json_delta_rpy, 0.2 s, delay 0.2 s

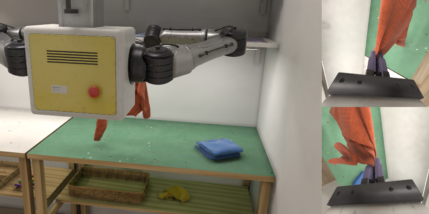R 470 -118 1222, 62 26 -74, 77 0 64, 4. L 470 136 1222, 62 -26 -74, -77 0 -64, 4. Base. Camera -984 -388 1456, 95 13 -29, 14 -99 3

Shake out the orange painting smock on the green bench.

{"right": {"position": {"x": 18.3, "y": 0.0, "z": -59.0}, "grip": 0.06}, "left": {"position": {"x": 18.6, "y": 0.5, "z": -58.4}, "grip": 0.00}}
